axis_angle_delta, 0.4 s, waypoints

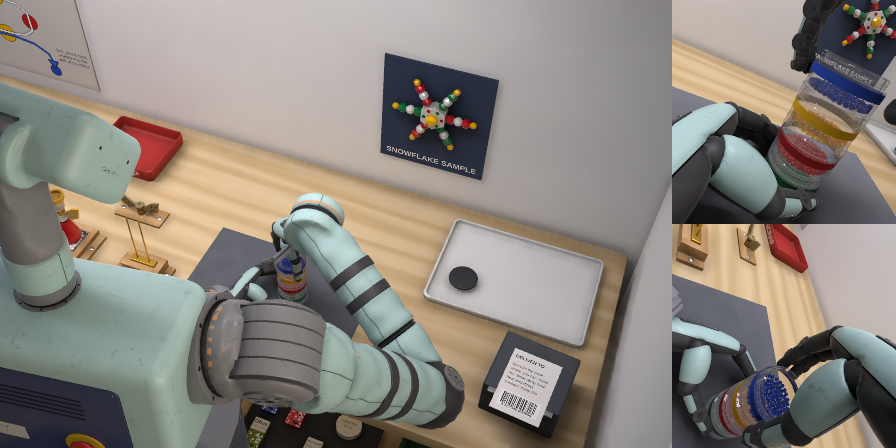R 405 -140 105, 0 -2 -100, 79 61 -1, 57, tips 13 4 105, 18 73 106, 3 73 105. L 405 -140 20, 18 -92 -34, -98 -19 -1, 43, tips 12 -13 104, 18 -67 106, 4 -69 106. Base. Camera -420 -426 1154, 65 16 -74, 23 -97 -1

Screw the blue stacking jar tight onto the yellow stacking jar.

right position: 0.0 -0.2 0.1; rotation: 0.01 0.02 1.00 55.0; gripper: 5.6; thumb: 0.0 0.1 0.0; index: 0.0 0.1 0.0; middle: 0.0 0.0 0.0
left position: 0.0 0.0 -0.2; rotation: 0.22 0.94 0.28 0.2; gripper: 2.8; thumb: 0.2 -3.7 -1.3; index: -0.1 2.6 -0.7; middle: 0.0 1.6 -0.4
base: 0.0 0.0 0.0
